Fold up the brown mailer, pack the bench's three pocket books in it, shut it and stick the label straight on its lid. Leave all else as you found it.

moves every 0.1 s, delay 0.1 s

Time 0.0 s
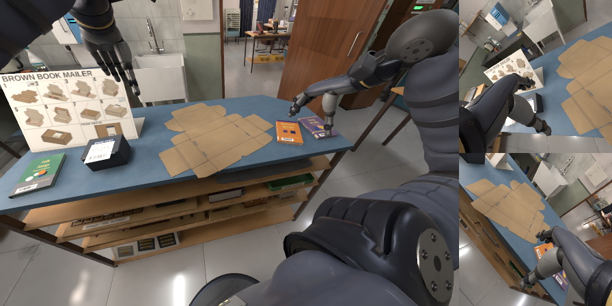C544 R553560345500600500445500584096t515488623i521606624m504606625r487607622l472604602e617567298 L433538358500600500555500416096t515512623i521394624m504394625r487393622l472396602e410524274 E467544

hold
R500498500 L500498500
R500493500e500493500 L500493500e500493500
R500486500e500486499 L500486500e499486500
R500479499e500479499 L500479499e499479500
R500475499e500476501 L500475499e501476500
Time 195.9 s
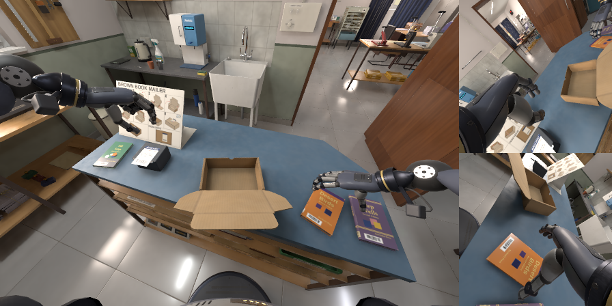C546 R589623316500600500417500555096t515473614i521620615m504621616r488621613l472617592e634540239 L435567347520596516425526439036t515479624i524428626m506428625r490460566l479461560e362543262 E500546

R500512500
R500532500
R499543500
R499541500
R499535499501499500500
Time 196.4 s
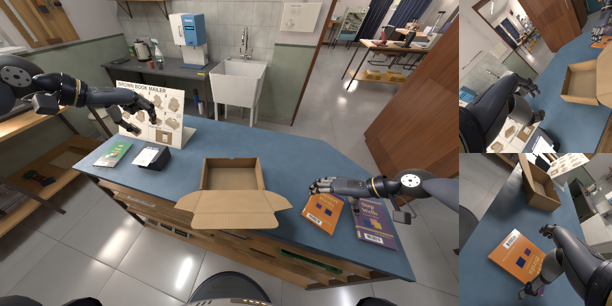C546 R589636316500600499417501555096t515473614i521620615m504621616r488621613l472617592e636552241 L435567347520597516425526439036t515479624i524428626m506428625r490460566l479461560e362543262 E500546

R499529499
R500520500
hold
hold
hold
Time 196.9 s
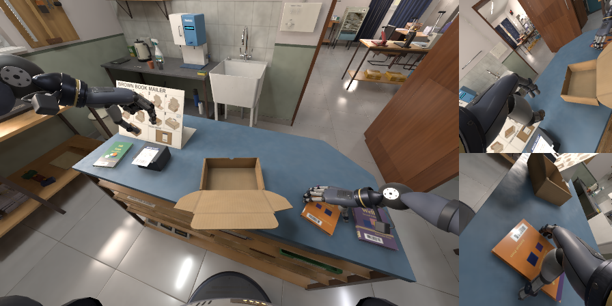C546 R589647316500600500416500555096t515473614i521620615m504621616r488621613l472617592e635559242 L435567347521596516425526439036t515479624i524428626m506428625r490460566l479461560e362543262 E500546

hold
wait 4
Rt491499500i501494504m500495505r499494505l497495505
Rt489507504m500488504r499485506
Rt490518508i501494504m500486504r499485506l498494505
R501501499t491519506i500494504m500496505r500484504
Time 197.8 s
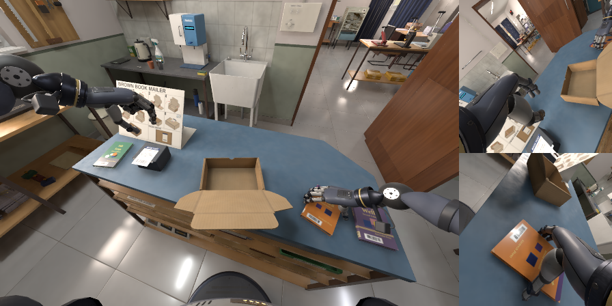C546 R589646317500600501416500554096t506477617i522615618m504615619r487610618l469613596e636559242 L435567347521596516425526439036t515479624i524428626m506428625r490460566l479461560e362543262 E500546

Rt495517503i500494503m500491504r500484503
Rt494514501i500494503m500490503r500484503
Rt494514500i500494503l500500501
Ri500494503r501484502
R502503498t497513502
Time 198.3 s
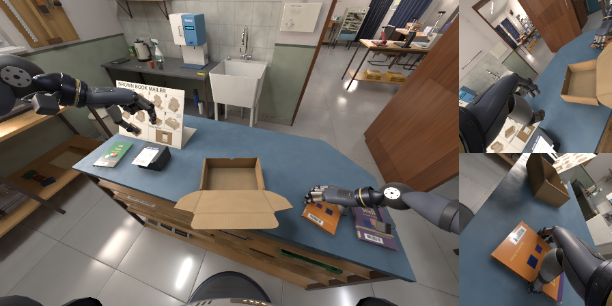C546 R589646317499600501416498554096t498487619i522613621m504611622r486605620l469611598e636559242 L435567347521596516425526439036t515479624i524428626m506428625r490460566l479461560e362543262 E500546

Rt499512502m500493502r501482502
Ri501493503
hold
R502501498
R502489498
R502474498
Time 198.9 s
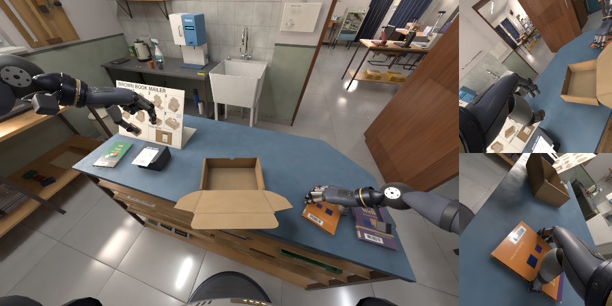C546 R589646316499600501416499554096t499487619i522613621m504609623r486605620l469609600e636558242 L435567347521596516425526439036t515479624i524428626m506428625r490460566l479461560e362543262 E500546

R501458500i499498501
R498450500i498499501m500494502
R491450503500502500500i498497501m500493502
R483455506499505500500
R471469510499508500500i499496502e499497506
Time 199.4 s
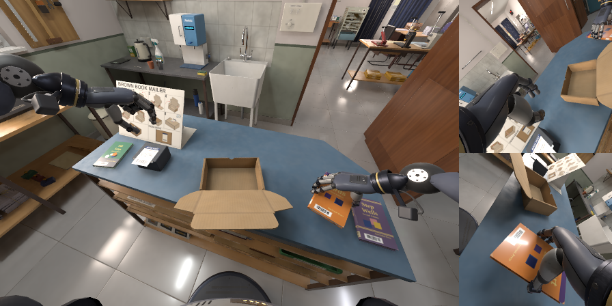C546 R587623317500600500417500556096t499486619i521612622m504608624r486605620l469609600e635543240 L435567347521596516425526439036t515479624i524428626m506428625r490460566l479461560e362543262 E500546

R460483513499510500500
R461492513500510501500e503569510
R469495512501510501500e497586508
R472497512501509500500e489575517
R470498511500508500500e485557524
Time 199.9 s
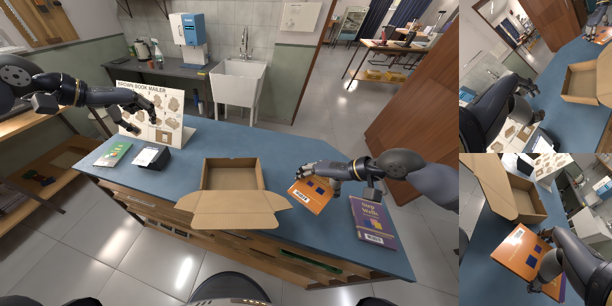C546 R568616323500600500428500570096t499486619i521612622m504608624r486605620l469609599e635565243 L435567347520597516425526439036t515479624i524428626m506428625r490460566l479461560e362543262 E500546

R460499514500510500500e477555536
R448499518500514500500
R441498521501516500500
R439497521501516499500i502500500
R440497521500516499500i503500500
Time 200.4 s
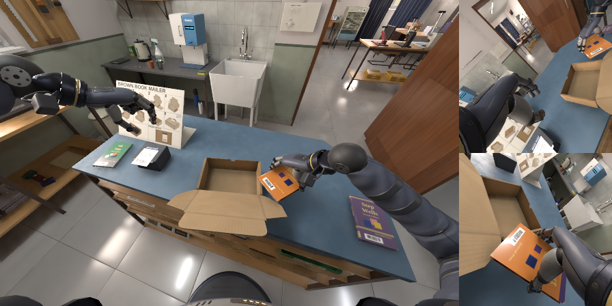C546 R543615333500600499447500585096t499486619i521612622m503608624r486605620l469609599e620595265 L435567347520597516425526439036t515479624i524428626m506428625r490460566l479461560e362543262 E500546

R440497520500516500500i504499500
R440498520501515500500i502498501
R440498520501515500500i500495502
R441498520501516500500i497494503
R442498519500515500500
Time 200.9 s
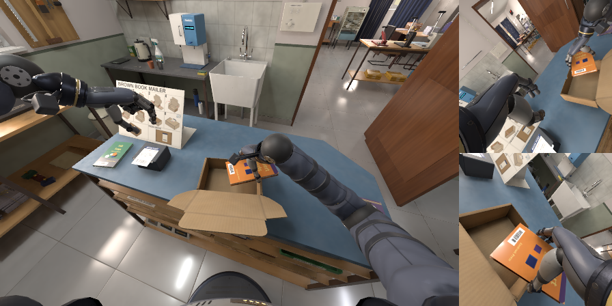C546 R511614344500600499474501597096t500486619i524612622m504608624r486605620l469609599e586606293 L435567347520597516425526439036t515479624i524428626m506428625r490460566l479461560e362543262 E500546

R461499513500510500500i498500500
R485499505501504500500i498500500
R500500500i498500500
Ri498498500
Ri499497501
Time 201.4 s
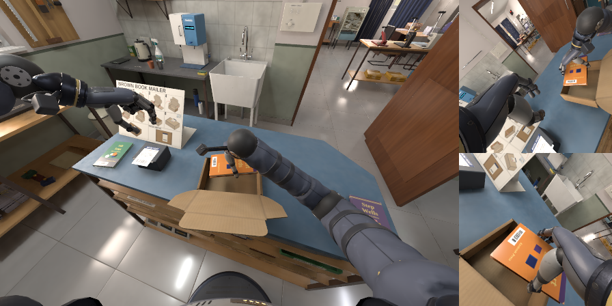C546 R498614349500600500486500599096t500486619i521613621m503608624r486605620l469609599e567605301 L435567347521596516425526439036t515479624i524428626m506428625r490460566l479461560e362543262 E500546

Ri501497501
R499500500
R500500500
R501500500
hold
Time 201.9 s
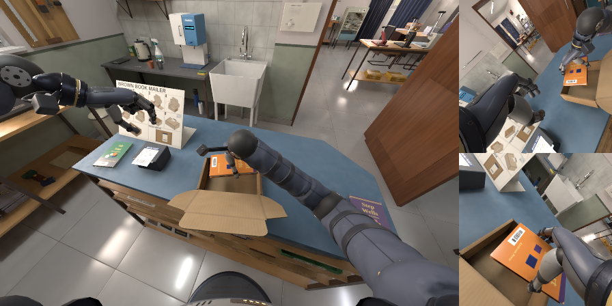C546 R498614349500600500486500599096t500486619i521612621m504608624r486605620l469609599e568606301 L435567347521596516425526439036t515479624i524428626m506428625r490460566l479461560e362543262 E500546

hold
hold
R498508496500507500500e500500499
R498518492500512500500e500501499
R499528494500510500500e503507494
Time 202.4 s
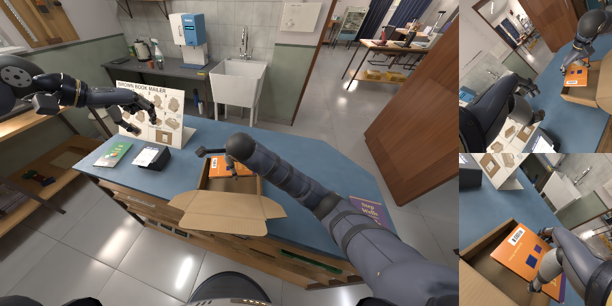C546 R497617348500600500493500600096t500486619i521612621m504608624r486605620l469609599e568606301 L435567347521596516425526439036t515479624i524428626m506428625r490460566l479461560e362543262 E500546

R500535498e505512489
R500537499e506513486
R500536499e506512487
R500532499
R500527500
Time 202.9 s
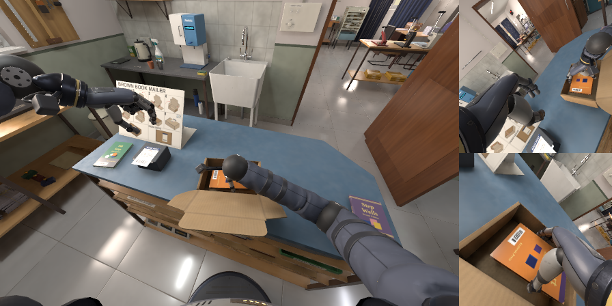C546 R497636347500600500499500600096t500486619i521612621m504608624r486605620l469609599e570611296 L435567347521596516425526439036t515479624i524428626m506428625r490460566l479461560e362543262 E500546

R500521500
R501516500
R501508499
R500502499
hold
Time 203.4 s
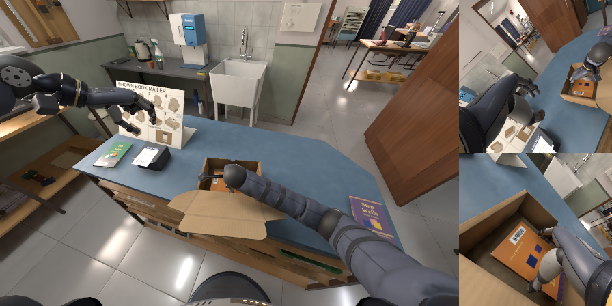C546 R497645347500600500499500600096t500486619i521612621m504608624r486605620l469609599e571615292 L435567347521596516425526439036t515479624i524428626m506428625r490460566l479461560e362543262 E500546

hold
R500501500t498506501i500499501m500497501r501491502
Rt501500500i500499500m500499500r501500500l500501500
Rt500498499i500501499m500502499r500501500l500502499
Rt499497498i500505497m500503498r500503500l500503498
Rt498497498i500505497m500504498l500504497
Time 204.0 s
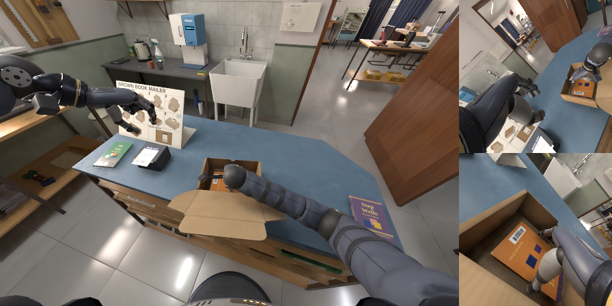C546 R497645347500600501499499600096t501484618i521613621m504609623r486606620l469610598e571615292 L435567347521596516425526439036t515479624i524428626m506428625r490460566l479461560e362543262 E500546

Rm500503498r500503500
Rt498499499i500505496m500502499
Rt501501500i500506495
Rt501501500i500504496
Rt508499501i500501498m500502499r500506496l501501499
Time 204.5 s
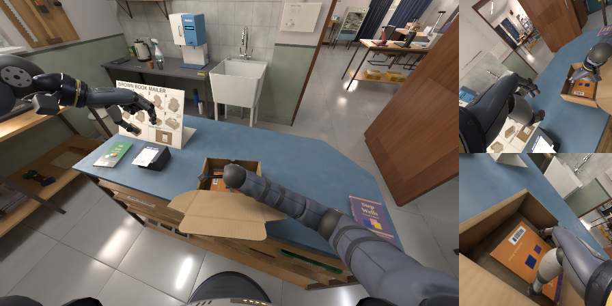C546 R497645347500600500499500600096t499482617i521618618m504613621r486610620l469613596e571615292 L435567347521596516425526439036t515479624i524428626m506428625r490460566l479461560e362543262 E500546

Rt511498501i500498501r501507496l502500500
Rt511498501i500497502r501505497
Rt508498501
Ri500498501l501500500
hold
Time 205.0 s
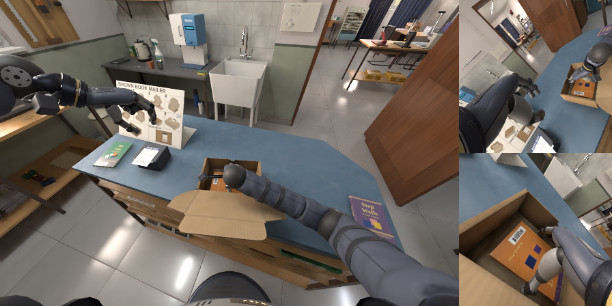C546 R497645347500600500499500600096t513479618i521615619m503615620r487616617l471613596e571615292 L435567347521596516425526439036t515479624i524428626m506428625r490460566l479461560e362543262 E500546

Rt501500500
R500492500
R500478500t501500500
R500465500
R500457500e495485516
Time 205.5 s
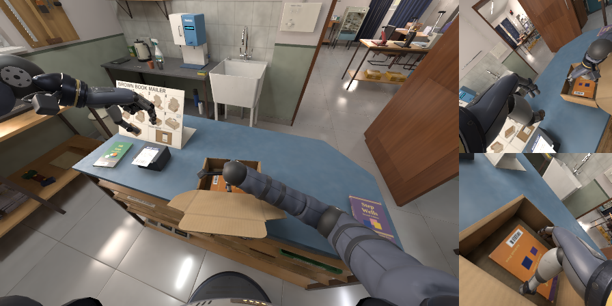C546 R497639347500600500499500600096t515479618i521615619m503615620r487616616l472613596e570614293 L435567347521596516425526439036t515479624i524428626m506428625r490460566l479461560e362543262 E500546

R500451500e493481520
R500446500e491478522
R500456499e494478520
R500478500e498486511
hold
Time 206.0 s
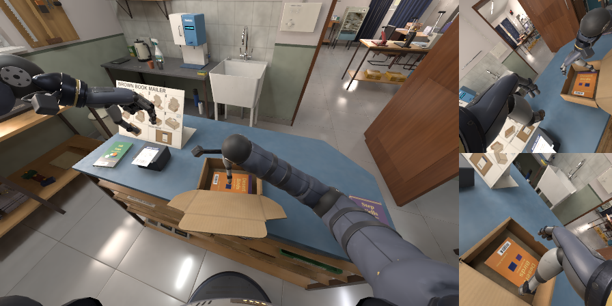C546 R497614347500600500499500600096t515479618i521615619m503615620r487616616l472613596e568604303 L435567347521596516425526439036t515479624i524428626m506428625r490460566l479461560e362543262 E500546

hold
hold
hold
R523501493500493500500t500499499i500503498m501504498r500503498l500502498
R546503485500486500500t503494496i500505496m501506496r500505496l500504496
R558504482500484500500t502495497
